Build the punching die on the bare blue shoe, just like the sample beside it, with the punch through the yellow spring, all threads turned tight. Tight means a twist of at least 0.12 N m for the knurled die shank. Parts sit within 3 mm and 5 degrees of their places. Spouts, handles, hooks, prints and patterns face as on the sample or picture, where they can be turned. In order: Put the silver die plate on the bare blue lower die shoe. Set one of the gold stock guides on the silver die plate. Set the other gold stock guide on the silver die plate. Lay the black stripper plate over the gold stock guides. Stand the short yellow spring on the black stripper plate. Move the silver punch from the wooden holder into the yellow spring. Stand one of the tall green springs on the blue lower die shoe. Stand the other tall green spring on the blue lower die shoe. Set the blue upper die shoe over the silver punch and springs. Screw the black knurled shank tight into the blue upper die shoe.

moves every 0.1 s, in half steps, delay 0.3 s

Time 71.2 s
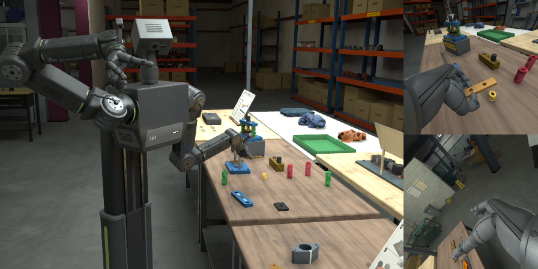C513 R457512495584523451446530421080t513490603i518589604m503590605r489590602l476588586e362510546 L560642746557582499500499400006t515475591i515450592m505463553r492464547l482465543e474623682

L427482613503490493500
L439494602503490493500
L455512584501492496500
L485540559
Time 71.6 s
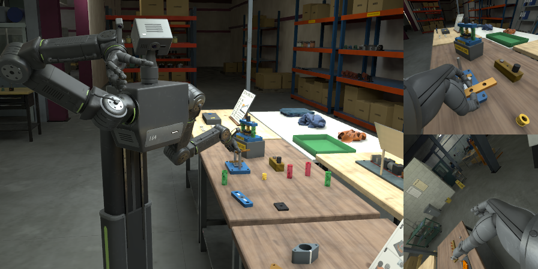C513 R457512495584523451446530421080t513490603i518589604m503590605r489590602l476588586e362510546 L547639766560580503506499400006t515475591i515450592m505463553r492464547l482465543e467618691

L512566534500496498500
L533582517
L540586505
L535572500
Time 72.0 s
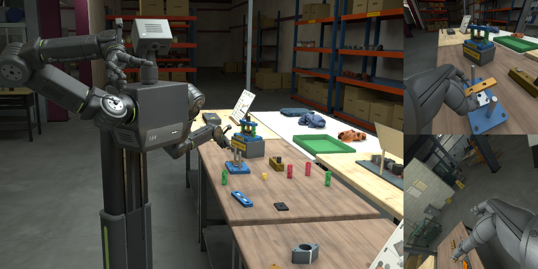C513 R457512495584523451446530421080t513490603i518589604m503590605r489590602l476588586e362510546 L539640782562578506511499401006t515475591i515450592m505463553r492464547l482465543e466614698

L526554498
L516530498
L508514498
Lt501485493i503515491r500499500
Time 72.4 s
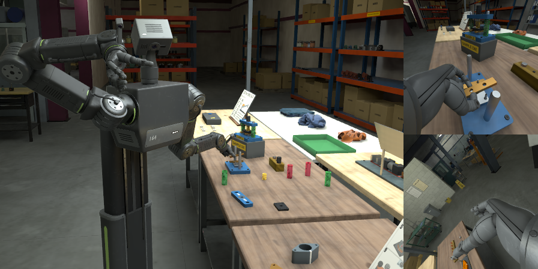C513 R457512495584523451446530421080t513490603i518589604m503590605r489590602l476588586e362510546 L544654785563578507511499401006t515475591i515450592m505463553r492464547l482465543e474615698

Lt500490496i502510494
Lt500493497i501508496
hold
Li501508495
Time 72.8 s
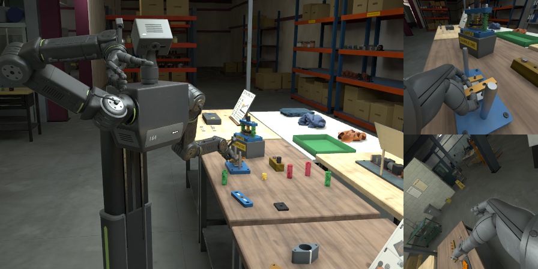C513 R457512495584523451446530421080t513490603i518589604m503590605r489590602l476588586e362510546 L546658785563578507512499401006t515475591i515450592m505463553r492464547l482465543e477616698

L500498498
hold
L502498498
L502498498
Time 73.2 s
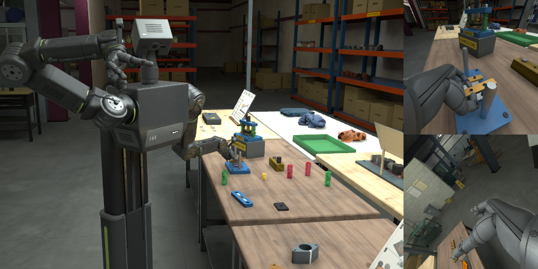C513 R457512495584523451446530421080t513490603i518589604m503590605r489590602l476588586e362510546 L546658784563578507512499401006t515475591i515450592m505463553r492464547l482465543e477616698

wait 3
L500498498501500504500
L500498500501498512500
L500500500500498520500
L500500502500498527500
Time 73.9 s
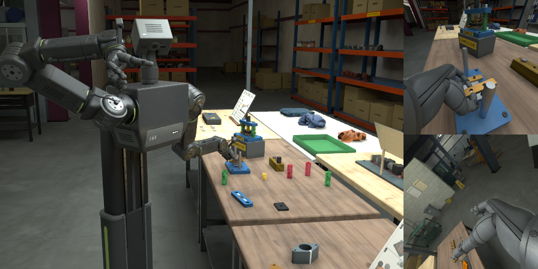C513 R457512495584523451446530421080t513490603i518589604m503590605r489590602l476588586e362510546 L546658784563578507512499401006t515475591i515450592m505463553r492464547l482465543e477616698

L498504500500498527500
L498508500500498518500
L500512500500498510500
L500514500
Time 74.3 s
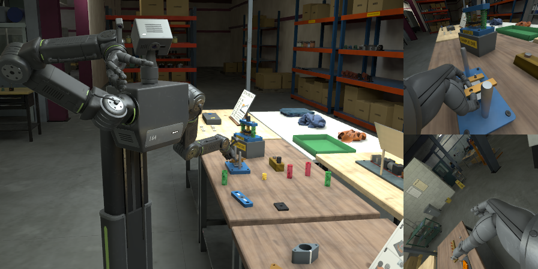C513 R457512495584523451446530421080t513490603i518589604m503590605r489590602l476588586e362510546 L546658784553584508512501401006t515475591i515450592m505463553r492464547l482465543e478616698

L500512498
L500514498
L500514498
L500514498t501490496i502510494
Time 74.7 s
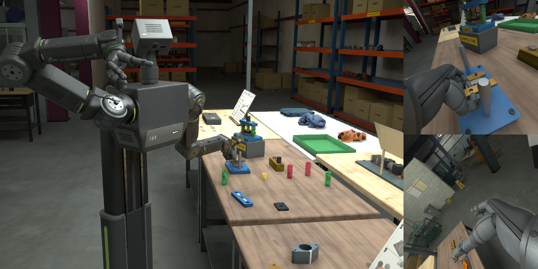C513 R457512495584523451446530421080t513490603i518589604m503590605r489590602l476588586e362510546 L545660785548588508513502401006t515475591i515450592m505463553r492464547l482465543e480615699

L500514498t501489495i502512493
L500512498t501487494i503513492
L500512500t501485493i503515491
L500508500t502484492i504516490
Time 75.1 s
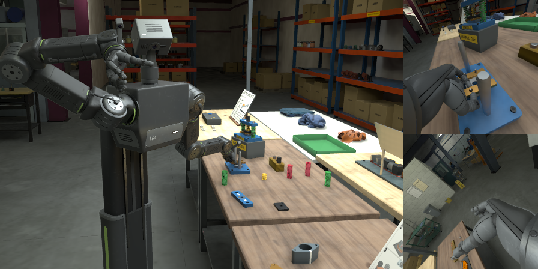C513 R457512495584523451446530421080t513490603i518589604m503590605r489590602l476588586e362510546 L545663785548588508513502401006t515475591i515450592m505463553r492464547l482465543e481616699

Lt502483491i504516489
hold
hold
Lt501485493i503515491
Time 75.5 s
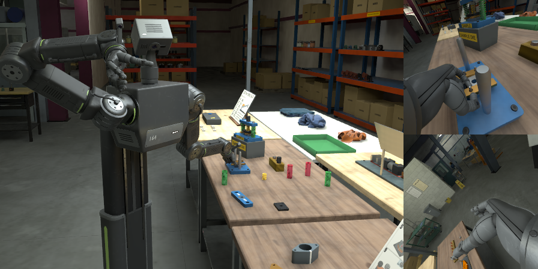C513 R457512495584523451446530421080t513490603i518589604m503590605r489590602l476588586e362510546 L545664785548588508513502401006t515475591i515450592m505463553r492464547l482465543e482616699

L500498498t500493497i501507496
Lt500501500i499500500
Li500499500
Lt500502500i500498500
Lt500503500i500498500
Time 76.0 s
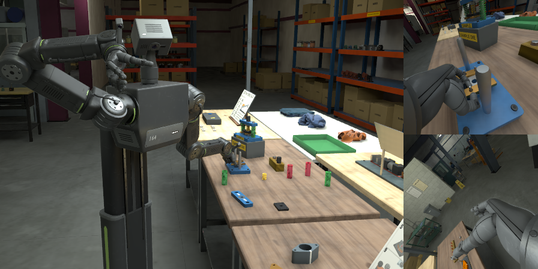C513 R457512495584523451446530421080t513490603i518589604m503590605r489590602l476588586e362510546 L545664785547588508513502401006t515475591i515450592m505463553r492464547l482465543e482616699

L491490498498506502500t500505501i500496500
L477478497499512504500t499504500i499493499m500501504r500502502l500500502
L456458494498522509500t499501500m500502506r500503504l500501503
L436438490499530513500i499497499m500501507r500501504l501502505
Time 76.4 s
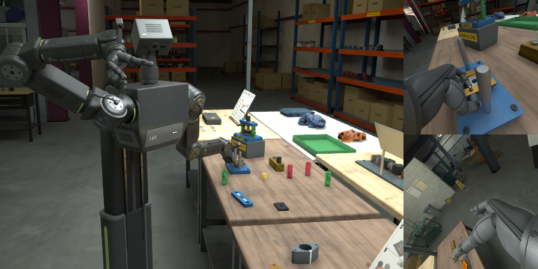C513 R457512495584523451446530421080t513490603i518589604m503590605r489590602l476588586e362510546 L545664784548588508513502401011t515478591i515447592m505463553r492464547l482465543e482616699

L424422488499536515500m500500505r500501503l500501503
L420418483499540515500m500499504
L436428471501542514500r500500502l500500501
L460444458502544516500r500500502l500500501
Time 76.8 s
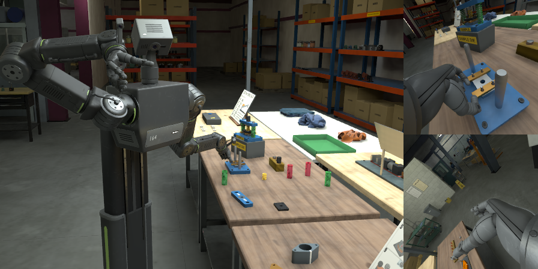C513 R457512495584523451446530421080t513490603i518589604m503590605r489590602l476588586e362510546 L537657783543590502501501400015t514480591i514441591m505464559r492466551l482467546e473613701

L498472437504544516500l500500501
L529496418504544518500r500500502l500500501
L554514404504544516500l500500501e487494497
L565522397504544516500r500500502
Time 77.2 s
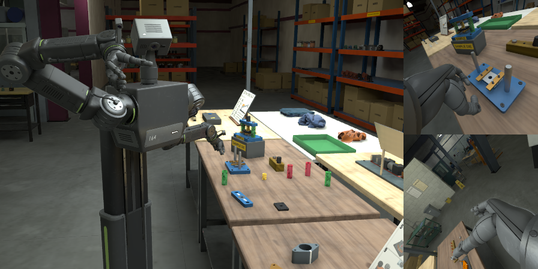C513 R456512495584523451446530421080t513490603i518589604m503590605r489590602l476588586e362510546 L527646778534594493477502403015t514480591i514441591m505463562r492466553l482467548e456605704

L571526394505544515500l501500501
L570526392507544515500
L570526392507544513500
L570526392507542513500
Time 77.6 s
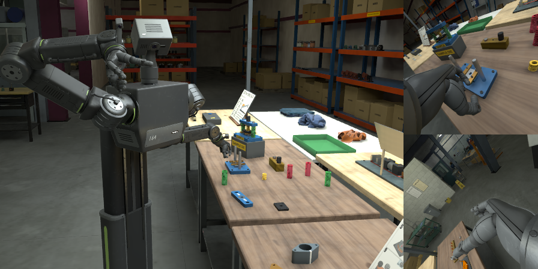C513 R457512495584523451446530421080t513490603i518589604m503590605r489590602l476588586e362510546 L535648763523597489454501411015t514480591i514441591m505463562r492466555l482467549e452603703

L570526392509542512500
L570524392511542512500
L570524392511544512500
L569524394510544510500
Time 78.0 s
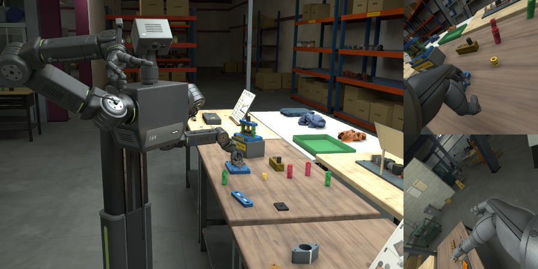C513 R457512495584523451446530421080t513490603i518589604m503590605r489590602l476588586e362510546 L546653745512599489433500426015t514480591i514441591m505463562r492466556l482467550e455605702

L565522397512542508500
L556520403512538508500
L544516422510528506500
L530510444505520503500
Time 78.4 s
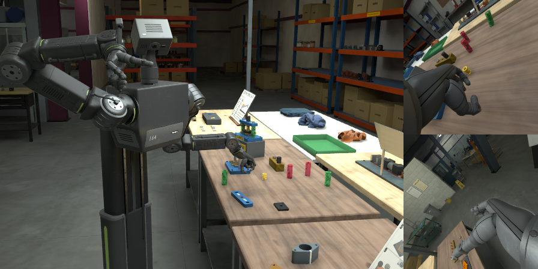C513 R457512495584523451446530421080t513490603i518589604m503590605r489590602l476588586e362510546 L557657727503600494417500445015t514480591i514441591m505463562r492466556l482467550e461608703

L517504467502512502500
hold
hold
hold
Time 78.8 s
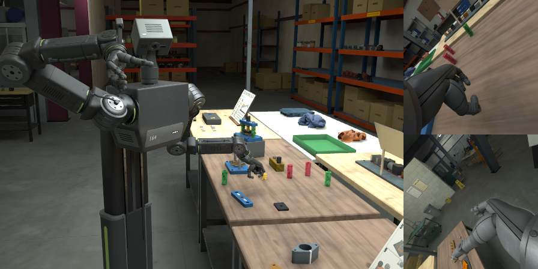C513 R457512495584523451446530421080t513490603i518589604m503590605r489590602l476588586e362510546 L564659714500600500409500459015t514480591i514441591m505463562r492466556l482467550e468611702

hold
B502498495
B508493482
B515486464
B522480448
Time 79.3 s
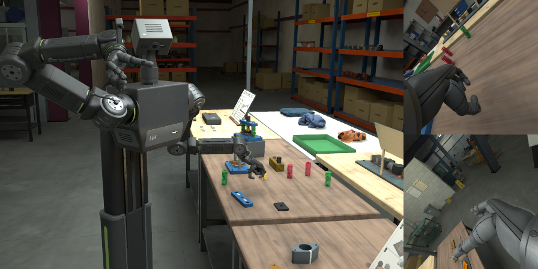C513 R457512495584523451446530421080t513490603i518589604m503590605r489590602l476588586e362510546 L564659713500600500408500461015t514480591i514441591m505463562r492466556l482467550e468611702

B525476439
B526475438
B523478445
B517484459
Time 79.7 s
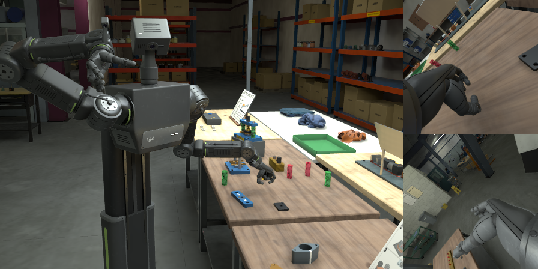C513 R443512486578523442437530428080t513490603i518589604m503590605r489590602l476588586e356510546 L575660690500600499404499471015t514480591i514441591m505463562r492466556l482467550e476611692

B508492478
hold
hold
hold
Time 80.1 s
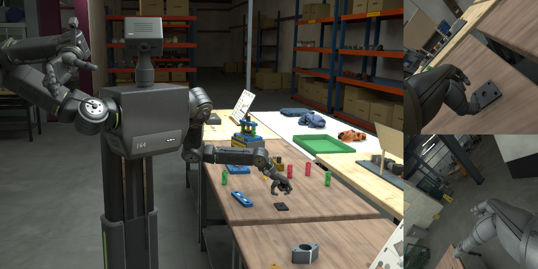C513 R424513472569524432428530438080t513490603i518589604m503590605r489590602l476588586e346510547 L584659656500600501401500485015t514480591i514441591m505463562r492466556l482467550e488611672

hold
hold
hold
hold
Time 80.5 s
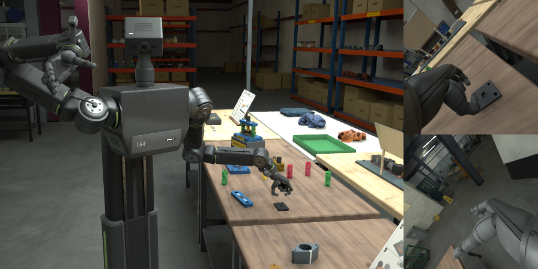C513 R424512475569523431428530438080t513490603i518589604m503590605r489590602l476588586e345510547 L584660658500600500401499485015t514480591i514441591m505463562r492466556l482467550e488611671

hold
hold
hold
hold
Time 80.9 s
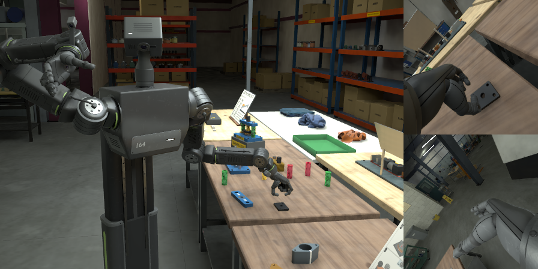C513 R424512473569523431428530438080t513490603i518589604m503590605r489590602l476588586e345510547 L584659657500600500401500485015t514480591i514441591m505463562r492466556l482467550e488611671

hold
Li500500501
Lt500503505i500496507m499500506
Lt500512511i501485513m499496522
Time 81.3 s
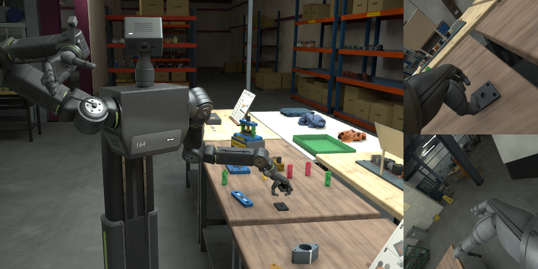C513 R424512474569523431428530438080t513490603i518589604m503590605r489590602l476588586e345510547 L584659657500600500401500485015t514480591i514441591m505463562r492466556l482467550e488611671

Lt500523513i502476512m499476538
Lt501527507i504476505m500456535
Lt499518501i505486500m500454520
Lt498509499i504494499m502468505
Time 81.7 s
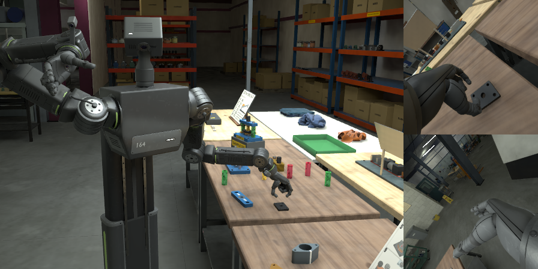C513 R424512474569523431428530438080t513490603i518589604m503590605r489590602l476588586e345510547 L584659657500600500401500485028t514487599i514430602m505463577r492466556l482467550e488611671

hold
hold
hold
L500502498t500493501i500504501m500504500
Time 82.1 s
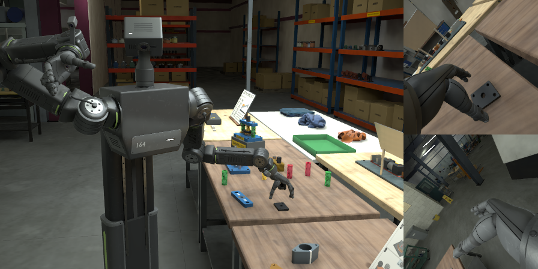C513 R424512474569523431428530438080t513490603i518589604m503590605r489590602l476588586e345510547 L584659657500600500401500485081t513510603i519411604m505413606r492466556l482467550e488611671

L501504496t500491501i500509501m500510500
L501508496i500512501m500512500
L501510496t500495500i500505500m500505500
Lt500496500i500504500m500504500
Lt500492501i500503500m500503500r500500499
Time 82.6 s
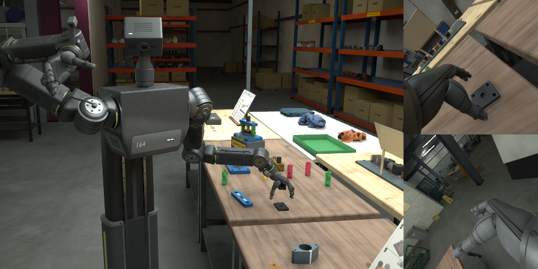C513 R424512474569523431428530438080t513490603i518589604m503590605r489590602l476588586e345510547 L584660657500600500401500485077t513504604i520415605m505415605r492466556l482467550e488611671

Lt500498500i500502500m500502500r499500500
hold
hold
L500508500
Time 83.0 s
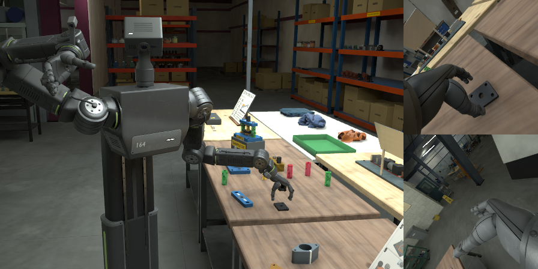C513 R424512474569523431428530438080t513490603i518589604m503590605r489590602l476588586e345510547 L584661657500600500401500485062t513498605i520423605m505423605r492466556l482467550e488612670

L500518500r501500500
L500534500500502500500
L500542500
L498540500
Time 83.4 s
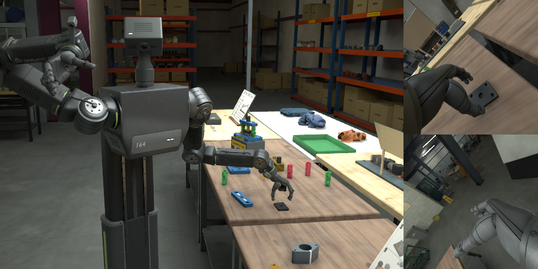C513 R424512474569523431428530438080t513490603i518589604m503590605r489590602l476588586e345510547 L584661657500600500401500485061t513498604i520424605m505424605r491466556l482467550e488612670

L498534500
hold
L500510500500500498500
hold
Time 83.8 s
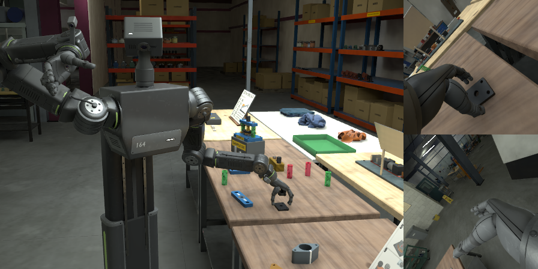C513 R424512474569523431428530438080t513490603i518589604m503590605r489590602l476588586e345510547 L584668657499600500401499486061t513498604i520424605m505424605r492466556l482467550e488613668

hold
hold
hold
Lt500495500i500504500m500505500
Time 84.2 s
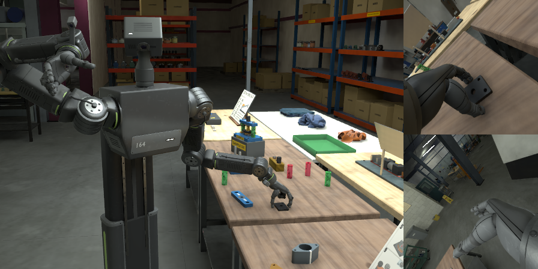C513 R424512474569523431428530438080t513490603i518589604m503590605r489590602l476588586e345510547 L584670657500600500401500486061t513498604i520424605m505424605r492466556l482467550e488614668

hold
Lt500495500i500504500
Lt500494500i500504500m500505500
Li500505500m500505500
Lt500495500m500505500
Lt500495500i500505500m500505500
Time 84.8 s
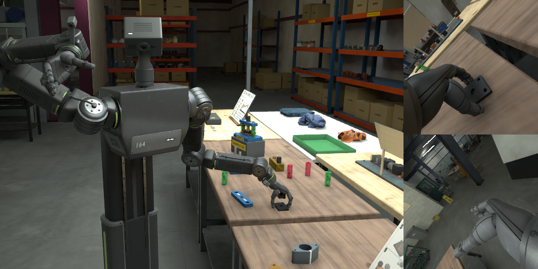C513 R424512474569523431428530438080t513490603i518589604m503590605r489590602l476588586e345510547 L584670657501600500401501486055t513495604i520427605m505427605r492466556l482467550e488614668

Lt500495500i500505500m500499500
Lt500495500i500505500
Lt500500501i500505500
Lt501489499i500505499m500506499r500500499
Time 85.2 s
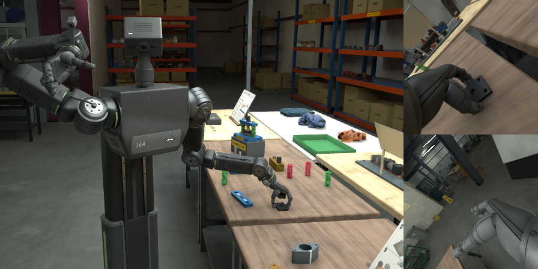C513 R424512474569523431428530438080t513490603i518589604m503590605r489590602l476588586e345510547 L584670657500600500401500486048t513491604i520431605m505432605r492466556l482467550e488614668

Lt502476495i499511498m500513497r500500497l500500498
Lt503466490i499516497m500517496
hold
Lt503466490i499518497m500516496r500500498l501500498
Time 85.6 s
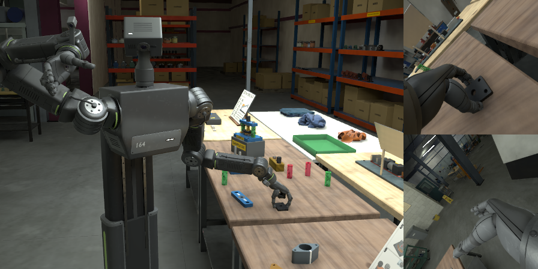C513 R424512474569523431428530438080t513490603i518589604m503590605r489590602l476588586e345510547 L584670657500600500401500486044t513490605i520433605m505433605r492466555l482467550e488614668

Lr500500498
L502496502r500500498l500500498
L502484502502502500500r500500498l500500498
L503458503502506500500
L503424505500512500500r499500498l500500498
L502392508500520500500
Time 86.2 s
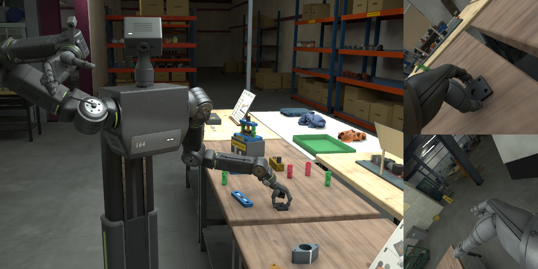C513 R424512474569523431428530438080t513490603i518589604m503590605r489590602l476588586e345510547 L584670657500600500401500486041t513488605i521434605m506434605r492466551l483467546e488614668

L503368512500526500500
L503360512500530500500r500499499l500499499
L502362510500530502500e515434558
L502380508500526502500e514458536
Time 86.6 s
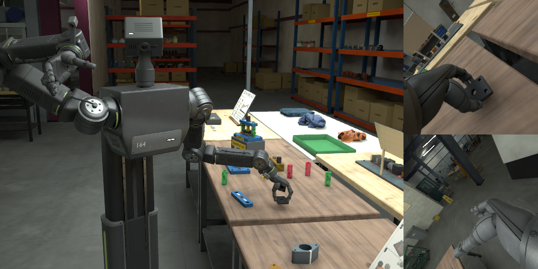C513 R424512474569523431428530438080t513490603i518589604m503590605r489590602l476588586e345510547 L584660658500600500400500492041t513488605i521434605m506434605r492466549l482467544e488609673

L503408505500518502500
L501442504500512500500r500499499l500499500
L500470502
hold
